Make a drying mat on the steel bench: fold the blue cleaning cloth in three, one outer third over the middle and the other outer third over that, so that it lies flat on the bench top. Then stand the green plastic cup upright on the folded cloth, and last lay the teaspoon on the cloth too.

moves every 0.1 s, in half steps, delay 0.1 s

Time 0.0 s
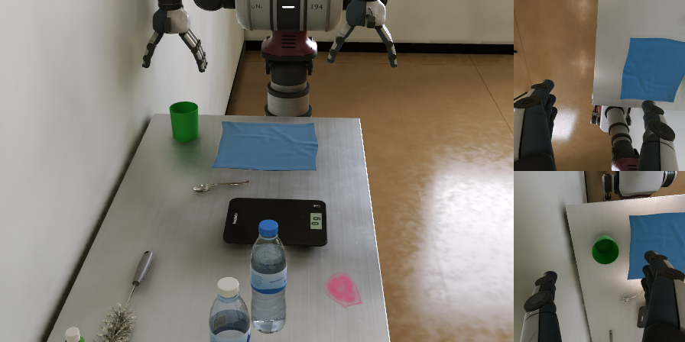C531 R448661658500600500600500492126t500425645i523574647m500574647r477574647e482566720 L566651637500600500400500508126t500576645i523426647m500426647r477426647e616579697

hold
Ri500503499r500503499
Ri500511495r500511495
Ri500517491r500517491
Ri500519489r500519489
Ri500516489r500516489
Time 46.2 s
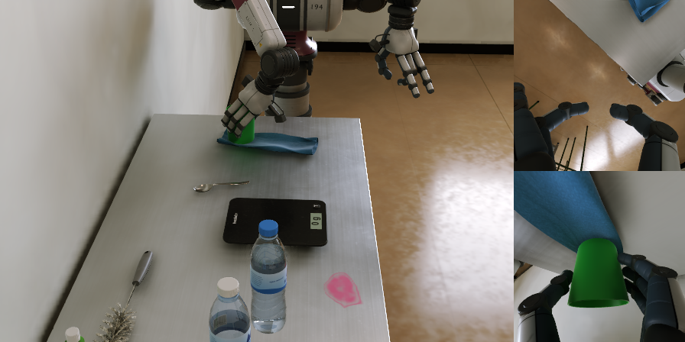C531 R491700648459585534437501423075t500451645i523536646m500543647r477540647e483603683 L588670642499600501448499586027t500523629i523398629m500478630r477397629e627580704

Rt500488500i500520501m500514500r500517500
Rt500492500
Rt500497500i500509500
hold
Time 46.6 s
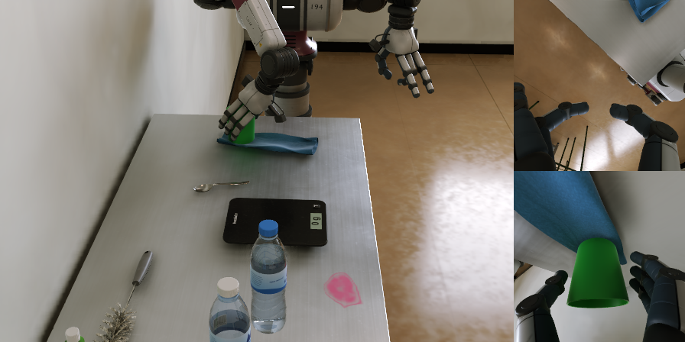C531 R491700648459585534437501423096t500441645i523555647m500555647r477556647e483603683 L588670642499600501448499586027t500523629i523398629m500478630r477397629e627580704

hold
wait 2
R503484496t500498500i500502500m500502500r500501500
R506466495t500492500i500507500m500507500r500507500
R512440489m500507500
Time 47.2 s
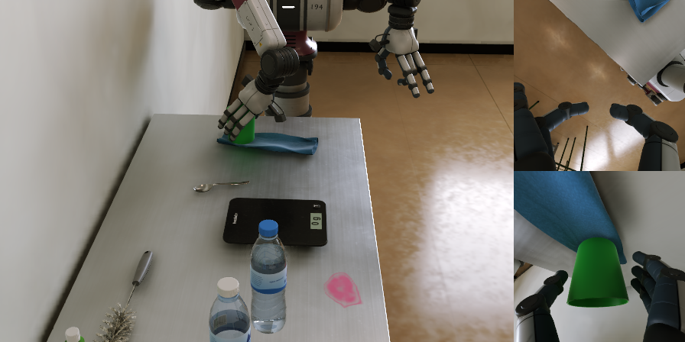C531 R491699648459585534437501423097t500442645i523557647m500557647r477557647e483603684 L588670642499600501448499586027t500523629i523398629m500478630r477397629e627580704

R514424484498504501500
R508420467494522501500
R500432451487542502500
R489456438482558505500
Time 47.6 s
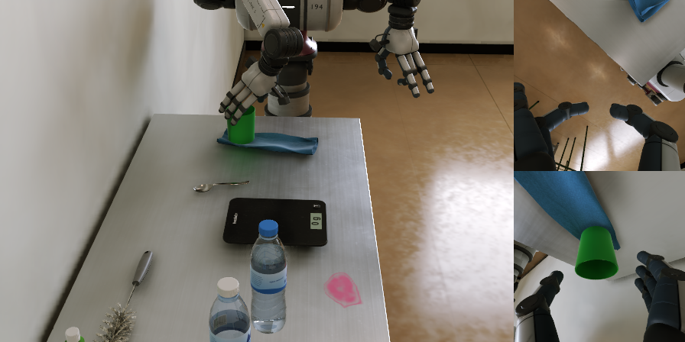C531 R494682643463586535429498430111t500435645i523563647m500563647r477564647e483599686 L588670642499600501448499586027t500523629i523398629m500478630r477397629e627580704

R481478436480566505500
R479490437478568505500e479542472
R477494437478568505500e476542474
R478496439478570505500
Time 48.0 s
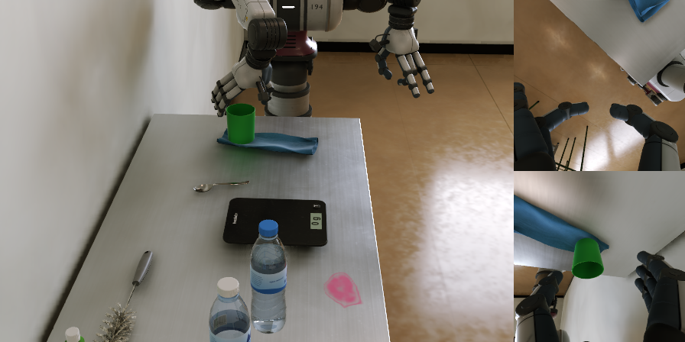C531 R491677629477590537405488471112t500434645i523563647m500564647r477564647e480607681 L588670642499600501448499586027t500523629i523398629m500478630r477397629e627580704

R480500443478570505500
R482500446476568505500
R480506452476568505500
R481510454478568505500
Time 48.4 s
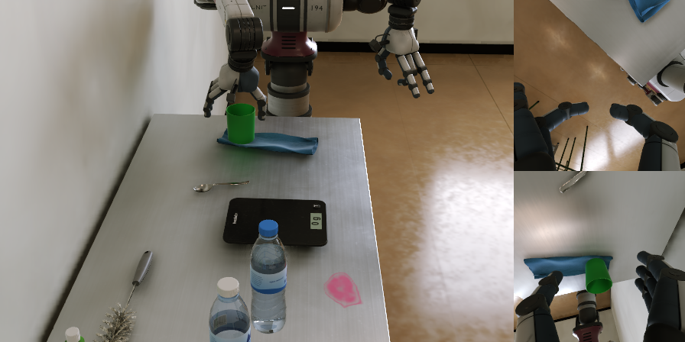C531 R487677619490595531403484517112t500434645i523563647m500564647r477564647e477613678 L588670642499600501448499586027t500523629i523398629m500478630r477397629e627580704

R482512455478570505500
R484512459478570505500
R485512461476568505500
R485512461478566505500
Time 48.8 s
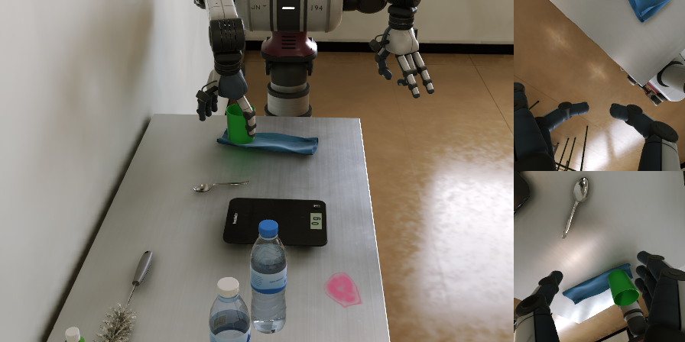C531 R483680609499598518424488564112t500434645i523563647m500564647r477564647e474615677 L588670642499600501448499586027t500523629i523398629m500478630r477397629e627580704

R487512462479562504500
R489510470484550504500
R494506479487536502500
R496502488492518502500
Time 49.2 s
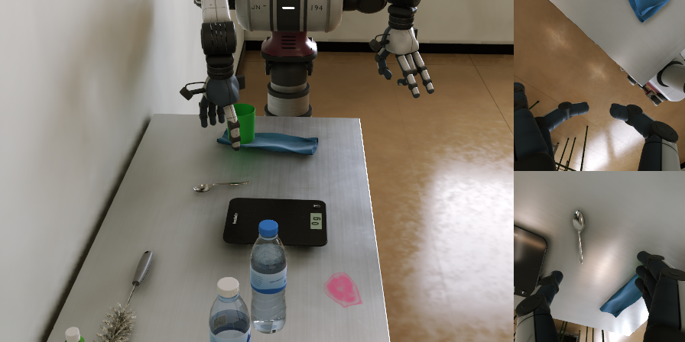C531 R481682601501600504460497591112t500434645i523563647m500564647r477564647e473614678 L588670642499600501448499586027t500523629i523398629m500478630r477397629e627580704

hold
hold
hold
Ri500503500m500501500r500502499
Rt500497500i500513497m500503500r500513497
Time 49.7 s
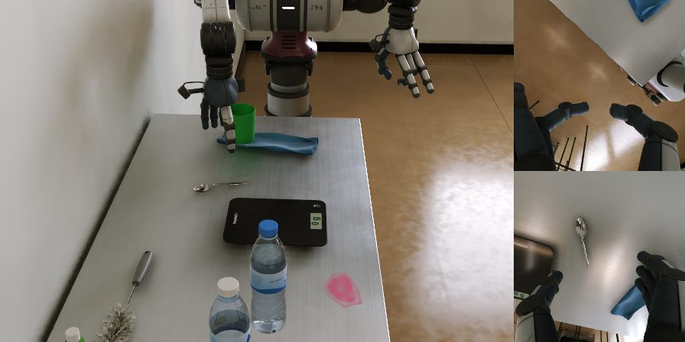C531 R480683600500600500467500594112t500434645i523564647m500564647r477564647e473613678 L588670642499600501448499586027t500523629i523398629m500478630r477397629e627580704

Rt500494500i500522493m500507500r500522493
Rt500492500i500530487m500508500r500530487
Rt500493500i500523488m500507500r500523488
Ri500514491r500514491
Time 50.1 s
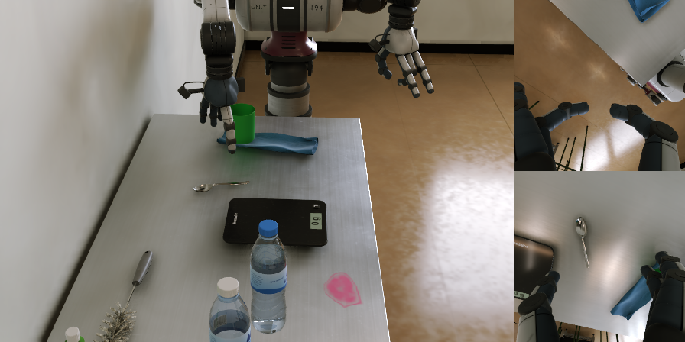C531 R480683600500600500467500594126t500427645i523591638m500572647r477590638e473613678 L588670642499600501448499586027t500523629i523398629m500478630r477397629e627580704

Ri500508494m500501500r500507495
Rr500505496
Ri500504497r500504497
R500508500 L500506500e484490499
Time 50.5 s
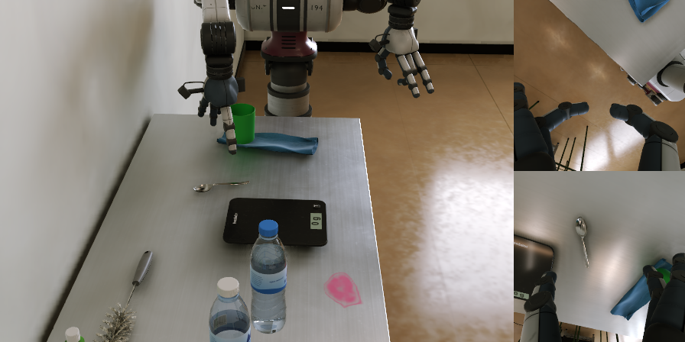C531 R480683600500600500467500594126t500424645i523602630m500574647r477601630e473613678 L588670642499600501448499586027t500523629i523398629m500478630r477397629e627580704

R499526498502500499500e504514494 L499522498502500499500e454484498
R499546498e510522488 L499542498e434490498
R500562496e516524487 L500556496503500501500e430502495
R503558496502500499500e519518488 L502556495e438510493
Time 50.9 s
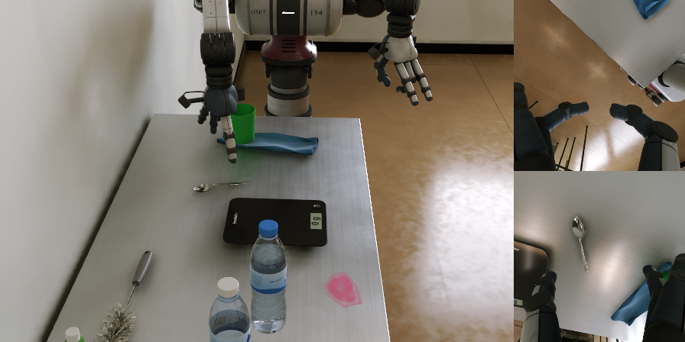C531 R480692599501600501467499594126t500424645i523603629m500574647r477603629e475617676 L588678642499600503448497586027t500523629i523398629m500478630r477397629e616579703

R503548501e520514490 L501548502500500500500e504538489
R501538502e521508492 L498542505e596584481
R500528500498500501500e522502495 L501534502e635614479
R503510501e523494502 L505516497496500500500e611606489
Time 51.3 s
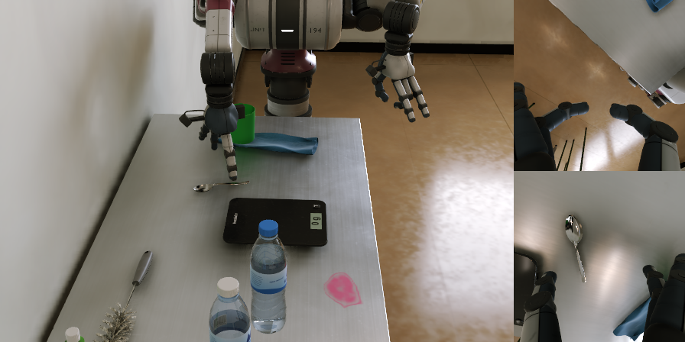C531 R480700599501600502467499594126t500424645i523603629m500574647r477603629e478619675 L588687642499600503449497586027t500523629i523398629m500478630r477397629e621587701

R499494503498500501500e519490506 L501498502e560560499
R497488504
L499496503
hold
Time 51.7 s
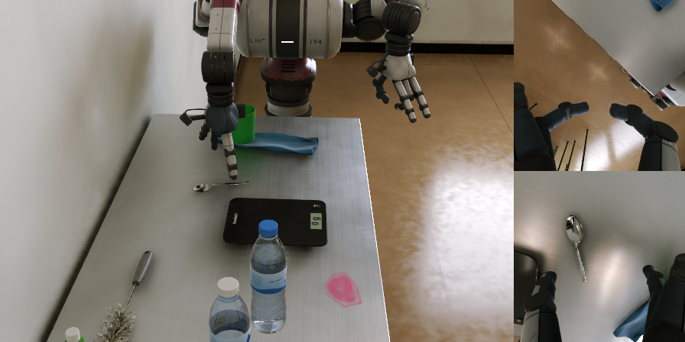C531 R480699600500600500467500594126t500424645i523603629m500574647r477603629e482617676 L588686643499600500449500586027t500523629i523398629m500478630r477397629e636601700

L500506496
Rt500507500m500493500
R500498500t500512500m500488500
R500502496t500511500m500489500
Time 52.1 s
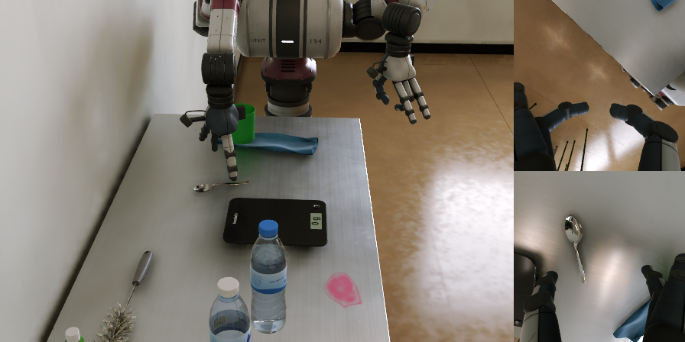C531 R480700600500600500467500594124t500428646i523603629m500569647r477603629e482618675 L588687642499600501449499586027t500523629i523398629m500478630r477397629e636601699

R498508492500500500500t500509499m500489499
R498506492t500507500m500489500
R501504493t500507500m500489500
R500506491500498500500t500507500m500488500
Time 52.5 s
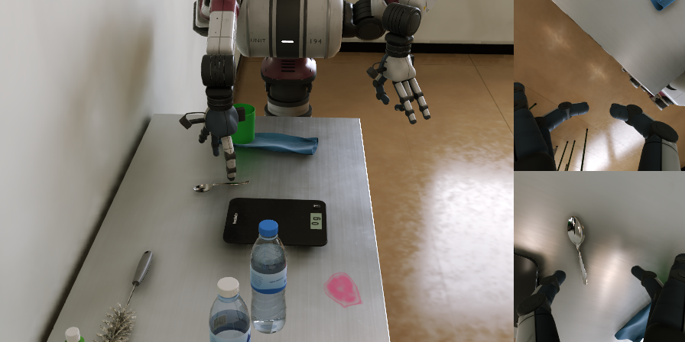C531 R480701598500600500467500594098t500439645i523603629m500555647r477603629e481619674 L588687642499600501449499586027t500523629i523398629m500478630r477397629e636601699

R499510489t500507499m500489496
R498508487500498500500t500507500m500488492
R500506487t500508500m500487485
R500510487500498500500t500509499m500488488
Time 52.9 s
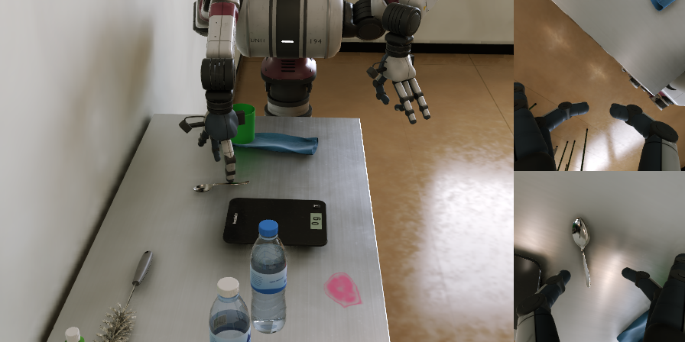C531 R480702596500600500466500594074t500447645i523603629m500539641r477603629e481622673 L588687642499600501449499586027t500523629i523398629m500478630r477397629e636601699

R499512485500496500500t500510495m500490492
R498510483t500510492m500490497
R499508485t500509489m500494499
R500508487500498500500t500512487m500495500
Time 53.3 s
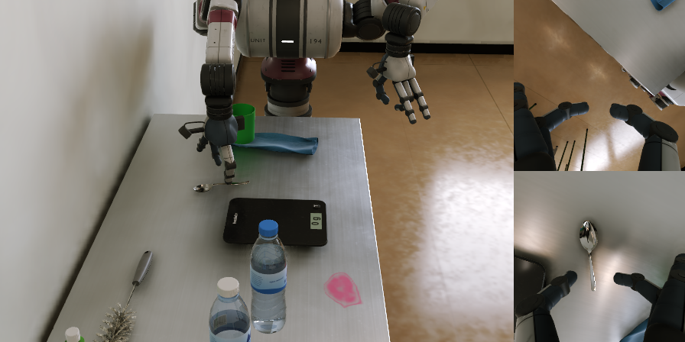C531 R480704593500600501464500593048t500459640i523603629m500525631r477603629e479627670 L588687642499600501449499586027t500523629i523398629m500478630r477397629e636601699

R500508487t500510491m500495500
R499508489500498500500t500508495
R499506489t500506499m500497500
R500504491t500506500
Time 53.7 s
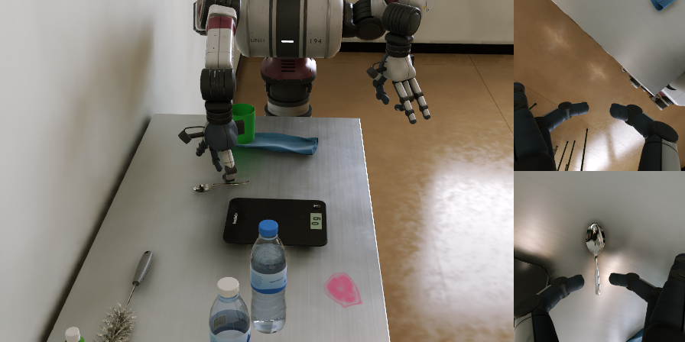C531 R479706590500600501462499593031t500472629i523603629m500520631r477603629e478633668 L588687642499600501449499586027t500523629i523398629m500478630r477397629e636601699

R498504492t500504500
R500504496500498500500t500504499i500498501m500496498r500499501
R501502497t500505500i500499500m500499500r500499500
Rt500501500i500499500m500498500
